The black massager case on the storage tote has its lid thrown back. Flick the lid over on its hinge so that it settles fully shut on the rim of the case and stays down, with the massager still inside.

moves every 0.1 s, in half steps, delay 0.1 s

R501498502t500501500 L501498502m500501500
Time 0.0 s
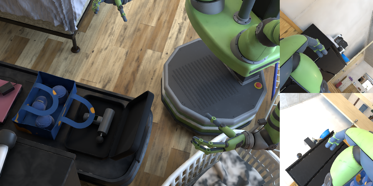C558 R481797542501496400408462501118t515472641i523610644m506610644e509728636 L567777391412498547545527585118t515527641i523390644m506390644e650706425

R499502496501500502500t500506502i500494500m500494500 L500502503497500500500t500496502i500505500m500505500
R497506487504500505500t500511502i500488500m500488500 L499508506493500498500
R490516469510498510500t500511504i500488500m500488500 L496520514487500493500i500505500m500505500
R484526451517498517500t500512501i500488500m500488500 L491532520478502489500t500494501i500505500m500505500
R477538434523498522500t500510500i500488500m500488500 L487546528470502485500t500494500i500505500m500505500
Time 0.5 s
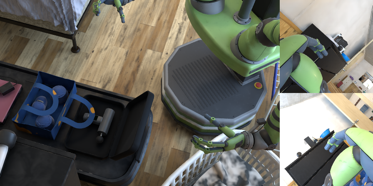C558 R480798539501498400409459499102t515482644i523599644m506600644e508729635 L567778391412501547545529584114t515523642i523395644m506395644e650706425

R473546419530496527500t500505498i500488500m500488500 L485556533463502483500t500495500i500505500m500505500
R471552410532496530500t500504499i500488500m500488500 L483562537459502481500t500496500i500505500m500505500
R470554406534496532500t500506501i500488500m500488500 L482564538456504481500t499497503i500505500m500505500
R469554404534498532500t500508499i500488500m500488500 L481566541457504478500t500495500i500505500m500505500
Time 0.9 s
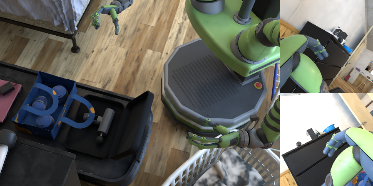C558 R476807526503514401416447490080t515490646i523584644m506585644e503732625 L564789396413519546550540577100t515517643i523401644m506401644e648707424

R469554404532498530500t500508499i500495500m500495500 L481566541457504478500t500497500i500505500m500505500
R469554404534498532500t500506500i500496500m500495500 L480564542457502478500t500495498i500505500m500505500
R470554406534496532500t500510501 L480564542456502481500i500505500m500505500
R472554405534496532500t500503501i500497500m500498500 L480564542456504481500i500505500m500505500
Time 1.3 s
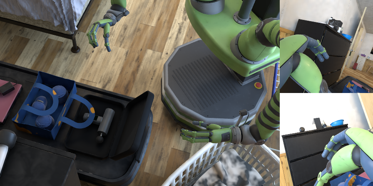C558 R470818509500533406428435477061t515498645i523574644m506575644e499736612 L561802403418541540557552564089t515512644i523408644m506407644e644708423

R472554405534498532500t500513503i499490498m500495499 L481566544458504480500i500505500m500505500
R472554402534498532500t500504500i500499500m500500499 L481566544457504478500t500495499i500505500m500505500
R472554402535498531500t500506500i500498499m500498499 L481568544457502478500t500496500i500505500m500505500
R472556402535496531500t500499499i501505501m500502501 L480568542455502480500t500496501i500505500m500505500
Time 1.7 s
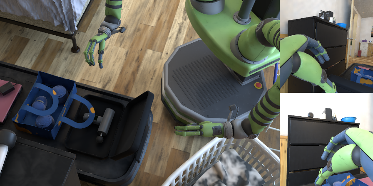C558 R465829493494551414442428461043t515510647i523567643m506570643e498740596 L558815409425560528565559548081t515510643i523414644m506414644e640710423

R472556405534496532500e513522392 L480568545458502480500t500496501i500505500m500505500
R476548416528498529500i500503501e522516387 L483558539462502482500t500495501i500505500m500505500
R483536434522500521500m500501500e525510397 L487546531470502485500i500505500m500505500
R487524452518500516500e526504415 L490536526478502489500t500496501i500505500m500505500e436508510
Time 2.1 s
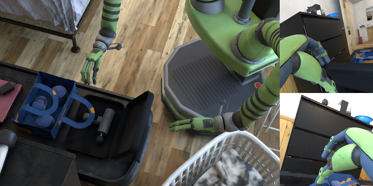C558 R460840476486565425457428446047t515509646i523572644m506572644e500744578 L554827416433573512573561532070t515505644i523420644m506420644e633712422

R489520460514500514500e527504425 L491530520482502491500t500495501i500505500m500505500e397502529
R490522462513498513500e527508429 L489526522484502493500i500505500m500505500e362502552
R489524458514498514500e531514424 L491528520481500492500t500496500i500505500m500505500e342510569
R488526453515498516500e537518419 L489530522478500489500t500496500i500505500m500505500e332522585
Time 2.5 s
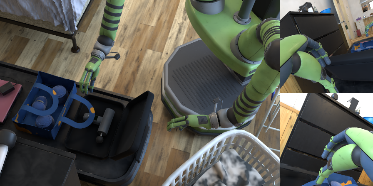C558 R457845468480570431464430439048t515509646i523572644m506573644e505745564 L553834419438578504577560524058t515499645i523426644m506426644e618713425

R487528449517500517500e542522412 L488534523476500489500t500495500i500505500m500505500e332534595
R486530444519500518500e545528412 L486536524474502487500t500495501i500505500m500505500e340548604
R484536439521498519500e547538415 L487542528472502487500t500495501i500505500m500505500e346564614
R483536437522498521500e552546414 L485544530472502487500t500495500i500505500m500505500e356574621
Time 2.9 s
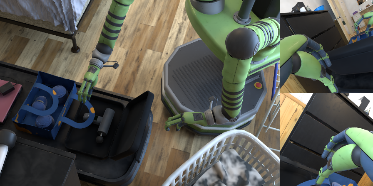C558 R454850460474574438471433432048t515509646i523572644m506573644e511748550 L551840422443582494580557516045t515493646i523433644m506433644e590718440

R487532446518498519500e543544432 L489540527474500490500i500505500m500505500e390568602
R491520461514500514500 L492528519481500492500t500496500i500505500m500505500e426552577
R495510478 L496514511t499495500i500505500m500505500
Lt499495500i500505500m500505500
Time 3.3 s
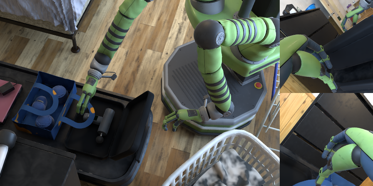C558 R451856451467578446479438424048t515509646i523572644m506573644e519755538 L549847426448584482584553507033t515487646i523439644m506439644e569729458

L500500503497500500500t500495500i500505500m500505500
L501500502t500495500i500505500m500505500
Lt500495500i500505500m500505500
Lt500495500i500505500m500505500
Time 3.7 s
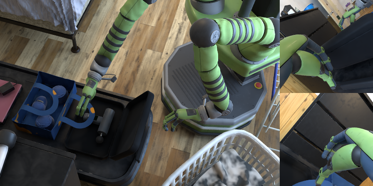C558 R451857449465578448480439423048t515509646i523572644m506573644e520756537 L549848426449584480585553506020t515481647i523445644m506445644e567731460

Lt500495500i500505500m500505500
R500496503 L501496502t500495500i500505500m500505500
Lt500495500i500505500m500505500
L503496503t500495500i500504500
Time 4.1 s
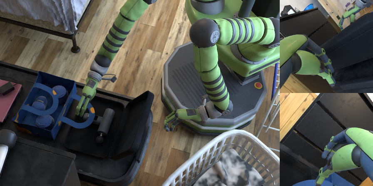C558 R451857449465578448480439423048t515509646i523572644m506573644e520756537 L549848426449584480585553505008t515475647i523452644m506452644e567731460

Lt500495500
hold
Lt500496499
hold
R500502503 Lt500496499
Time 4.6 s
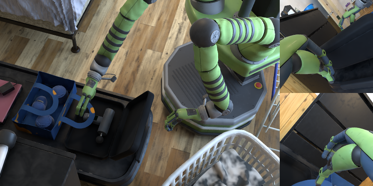C558 R451857450465578448480439423048t515509646i523572644m506573644e520756537 L549848426449584480585553505000t515468646i523455644m506455644e567731460

R496510501 Lt500495500
R489528499 Lt500492500i499505498m500503499
R481546495500500503500 Lt500497500i499503498m500502499
R477562490
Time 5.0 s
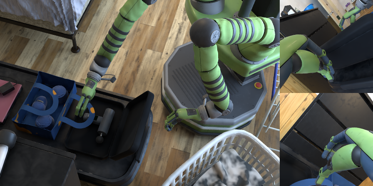C558 R450859449465578448480439423048t515509646i523572644m506573644e519758537 L549848426449584480585553506000t515465646i523455644m506455644e567731460

R472568487
R472566481
R473560476
R477550472
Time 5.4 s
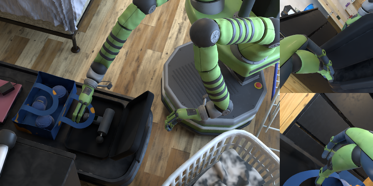C558 R445870447465578448480439423048t515509646i523572644m506573644e518773538 L549848426449584480585553506000t515466646i523455644m506456644e567731460

R480540472
R485530479t500505500i500495500m500495500
R490520485
R494510492t500505500i500494500m500495500
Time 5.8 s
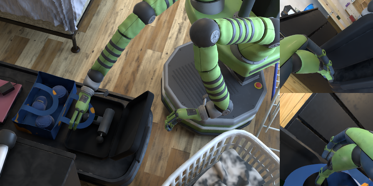C558 R441878442465578448480439423046t515510646i523571644m506572644e519790539 L549848426449584480585553506000t515466646i523455644m506456644e567731460

R499504496t500505500i500494500m500495500
Rt499505500i500494500m500495500
Rt499505500i500494500m500495500
Rt500505500i500494500m500495500
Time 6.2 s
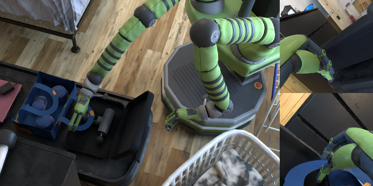C558 R440880441465577448480439423031t515518647i523563644m506564644e520795539 L549848426449584480585553506000t515466646i523455644m506456644e567731460

Rt500505500i500494500m500495500
Rt500505500i500494500m500495500
Rt500505500i500494500m500495500
Rt500505500i500493500m500495500
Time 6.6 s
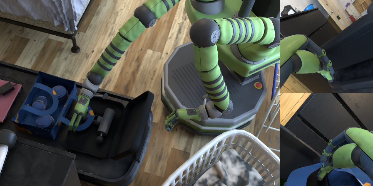C558 R440880441464577448480439423019t515523647i523556644m506558644e520795539 L549848426449584480585553506000t515466646i523455644m506456644e567731460

Rt500505500i500493499m500495500
R501496502t500505500i500493499m500494500
R500488503i500492499m500494500
R498476504t500504499m500494499
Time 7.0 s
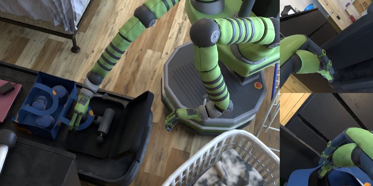C558 R440880441465577448480439423008t515528647i524549644m506552644e520795539 L549848426449584480585553506000t515466646i523455644m506456644e567731460

R492454506t500504499i499494499m500494499
R485432510t500504500m500495500
R471418515t500505499i499496499m500495500
R457414520m500496500
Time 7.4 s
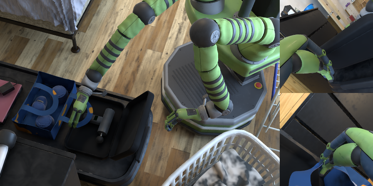C558 R439874441464577447480439423000t515532646i524544644m506545644e518787539 L549848426449584480585553505000t515466646i523455644m506456644e567731460

R436424526
R423440529t501505500i498494498m500497499
R428464525t502519498i495486493m499493496
R444484520t503533494i493480489m499489494
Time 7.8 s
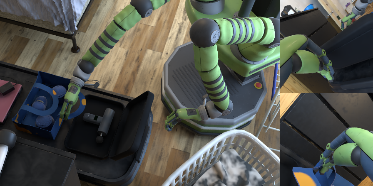C558 R429861445464577448480439423000t515534646i524544645m506542644e514781542 L549848426449584480585553505000t515466646i523455644m506456644e567731460

R456494515500500500500t504538492i493478487m499489493
R467498514i493478487
R481498508t503535491m500489493e508596535
R495496504m501489494e506562521
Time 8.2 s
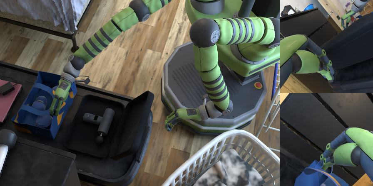C558 R420859448465578448480440423000t514540646i524543644m504540643e513794547 L549848426449584480585553505000t515466646i523455644m506456644e567731460

hold
Rt503534491
Rt502535491
hold
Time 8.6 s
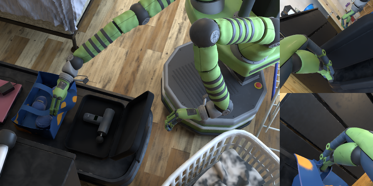C558 R419859448465578448480439423000t516540645i524543645m508540643e514802550 L549848426449584480585553505000t515466646i523455644m506456644e567731460

hold
hold
hold
hold
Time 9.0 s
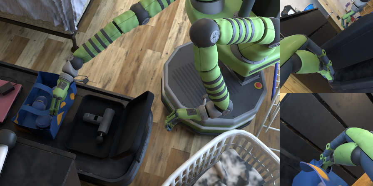C558 R419859448465578448480439423000t516540645i524543645m508540643e514802550 L549848426449584480585553505000t515466646i523455644m506456644e567731460

hold
hold
hold
hold
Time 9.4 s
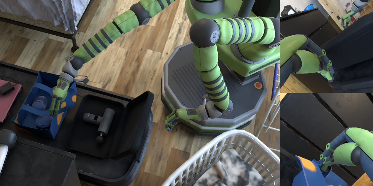C558 R419859448465578448480439423000t516540645i524543645m508540643e514802550 L549848426449584480585553505000t515466646i523455644m506456644e567731460

hold
hold
hold
hold
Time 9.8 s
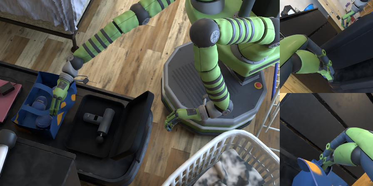C558 R419859448465578448480439423000t516540645i524543645m508540643e514802550 L549848426449584480585553505000t515466646i523455644m506456644e567731460

hold
hold
hold
hold
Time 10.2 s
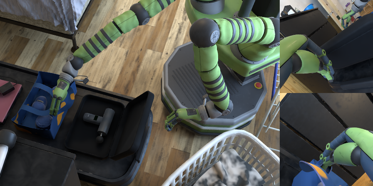C558 R419859448465578448480439423000t516540645i524543645m508540643e514802550 L549848426449584480585553505000t515466646i523455644m506456644e567731460

hold
hold
hold
hold
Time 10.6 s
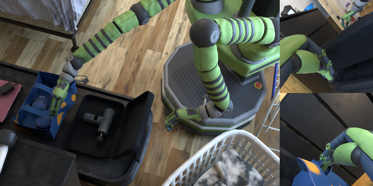C558 R419859448465578448480439423000t516540645i524543645m508540643e514802550 L549848426449584480585553505000t515466646i523455644m506456644e567731460

hold
hold
hold
L490498503e491502518
Re500502500 L473498509500502500500e484506534
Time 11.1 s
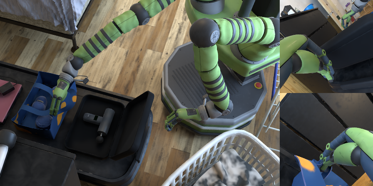C558 R419859448465578448480439423000t516540645i524543645m508540643e514802550 L549848426449584480585553505000t515466646i523455644m506456644e567731460

L447496514500504500500e474508557
Re503514503 L424494520500508503500e477500560
L397492529500510503500
L383490533498512504500
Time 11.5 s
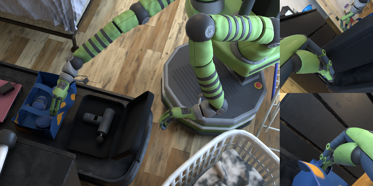C558 R419859448465578448480439423000t516540645i524543645m508540643e514800549 L541848428449584481585553504000t515466646i523455644m506456644e564731468

L374486538498514504500
L372484536498516504500
L371482537500516503500
L372480536500516503500
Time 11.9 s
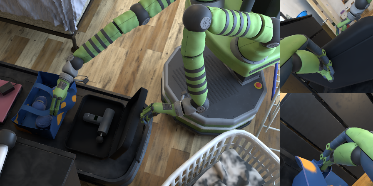C558 R419859448465578448480439423000t516540645i524543645m508540643e514802550 L520846434445582485584555497000t515466646i523455644m506457643e562729476

L372480536498516504500
L372484536498514504500
L372496536498514504500
L374508535498514504500
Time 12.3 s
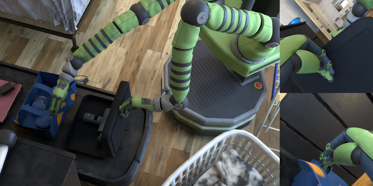C558 R419859448465578448480439423000t516540645i524543645m508540643e514802550 L497843440443581490582556488000t515466646i523455644m506457643e560729482

L378526534498512504500
L383542533500510503500
Re501508502 L391560531500510503500
L399574528500508503500
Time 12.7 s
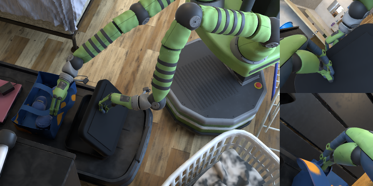C558 R419859448465578448480439423000t516540645i524543645m508540643e514801550 L475847446441580494580558482000t515466646i523456643m506456643e556738485

L415584525499506506500
L430586521499504506500t501491499i499505498m500502499
L450578515500504503500t502477497i497513494m500506497
L465568510t503464493i495519489m500510494
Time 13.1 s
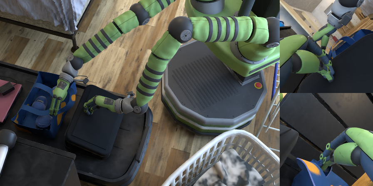C558 R419859448465578448480439423000t516540645i524543645m508540643e514802550 L459861450439579497578559478000t515466646i523456643m506456643e552756483

L478552505t503465493
L488536504500500503500t503475496i496513493m499508496
L494522502t504469493i496517490m498510494
L498514501t503472494i497515492m498509495
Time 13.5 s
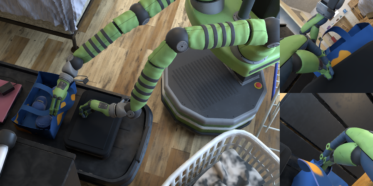C558 R418859448465578448480439423000t516540645i524543645m508540643e514801550 L453871451439579498577559477000t514461646i522456643m507455644e551768482

L498506501t502489498i498506497m499505498
Lt501507500i500494503m500500501
Lt501494499i498503501m500508498
Lt501506500i500495502m501502499
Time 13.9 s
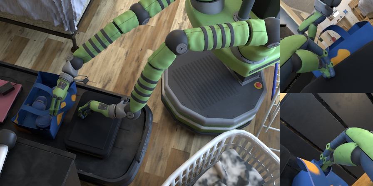C558 R419859448465578448480439423000t516540645i524543645m508540643e514801550 L452873452438578498577560477000t514458645i524460642m505453645e551770481

Lt501505500
hold
L503504497t501504501i499498501
L503508497
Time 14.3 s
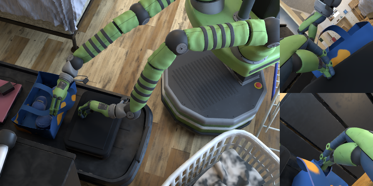C558 R419859448465578448480439423000t516540645i524543645m508540643e514801550 L452873452438578498577560477000t514459645i523457643m506452645e551770482

L503512497t501504500i500498501
L500498500500500500500t501505500i501498501
L502498499t500505500m499502500
Li502498501
Li502497501
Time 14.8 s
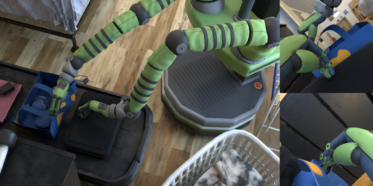C558 R419859448465578448480439423000t516540645i524543645m508540643e514801550 L452873452438578498577560477000t513459645i524457644m505452645e551770481

Lt500505499
Lm500501500
hold
hold
Lt499506499
hold
hold
Lm499501500
Lt500506499
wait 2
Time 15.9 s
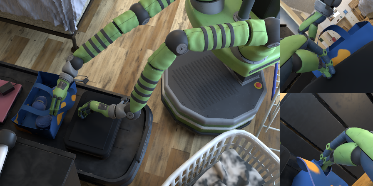C558 R419859448465578448480439423000t516540645i524543645m508540643e514801550 L452873452438578498577560477000t514458645i526454644m504452645e551770481

hold
Lt500507499
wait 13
Lm501501500
hold
L503494500t499509499i501498501m500499500
L506486501t499527502i504481505m500481504
L511472501t497555500i503452505m499453504
L521454501499500498500t497565494i499441499m501442499
Re499492496 L538444500t500556491
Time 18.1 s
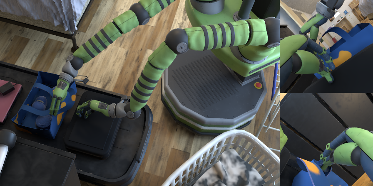C558 R419859448465578448480439423000t516540645i524543645m508540643e514801550 L453870452437578498576561477028t513475648i530433650m504431650e551767482

R510500500 L560436498t504542489i496479495m501479495
R523500494 L574426499t507529489i497494497m501494497
R544498488 L588416501t503507497
R561506484e502408470 L600420499t500497502
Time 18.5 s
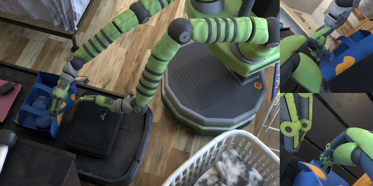C558 R420860447465577448480439423000t516540645i524543645m508540643e514796547 L461859451438579497577560477118t515533638i525390645m505389645e552753484

R572514481 L606424497t499492504
R573522479 L604428498t499494503
R566524480 L597434499i499500500m501501500
R553522483t502532493i492480489m498491495 L582442500t500499501
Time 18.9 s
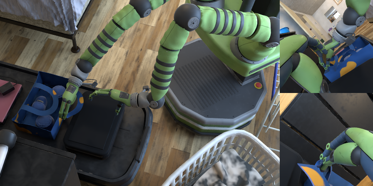C558 R430862444464577447480439423000t516540645i525543645m508540643e514781542 L478846451438579497577560477118t515529640i524389644m505389644e557736485

R538518490t499502503i499502499m500511502 L562456501
R526508494t498463504i503537504m502544505 L540470501
R516496500t498435496i499562499m502564501 L521484501
R509480505t499439494i498556498m499554498
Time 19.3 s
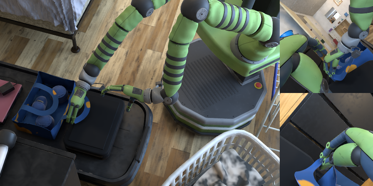C558 R438866442465577448480439423000t516538649i526553646m508554646e516778540 L490838451438579497577560477118t515528640i523389644m506389644e561727485

R507462512t501468493i497533495m496527496
R506446521t501479493i497511497m497510497
R499422524t500489496
R490406529t500494498
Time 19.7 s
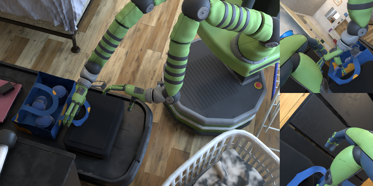C558 R439861444465577448480439423117t516477643i524610644m506608644e516771540 L491838451438579497577560477118t515528640i523389644m506389644e561726485

R474396531m500501500
R461392531t500501500
R454398529
R456412525
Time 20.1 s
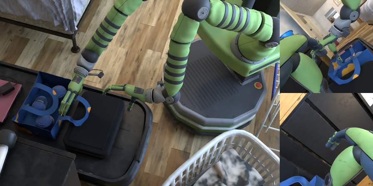C558 R435844448464577448480439423118t515471640i523611643m506610643e515755543 L491838452438579498577560477118t515528640i523389644m506389644e561726485

R467434519
R479456512
R491476508
hold
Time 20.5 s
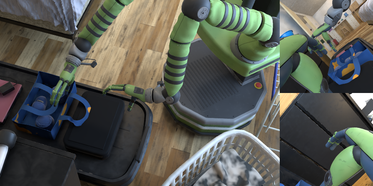C558 R429832452465578448480439423118t515472640i523611643m506610643e514749547 L491837452438579498577560477118t515528640i523389644m506389644e561726485

hold
hold
hold
hold
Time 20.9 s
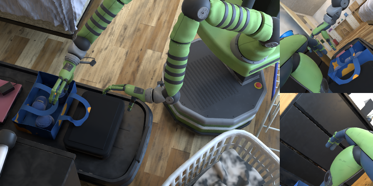C558 R428830452465578448480439423118t515472640i523611643m506610643e513748547 L491837452438579498577560477118t515528640i523389644m506389644e561726485

hold
R503498500
hold
hold
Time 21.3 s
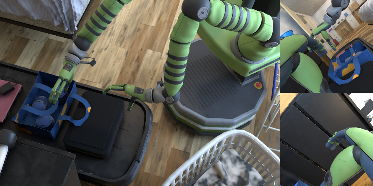C558 R428830452465578448480439423118t515472640i523611643m506610643e513748547 L491837452438579498577560477118t515528640i523389644m506389644e561726485

hold
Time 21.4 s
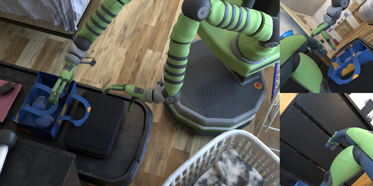C558 R429831452465578448480439423118t515472640i523611643m506610643e514748547 L491837452438579498577560477118t515528640i523389644m506389644e561726485

hold
hold
hold
hold
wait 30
done
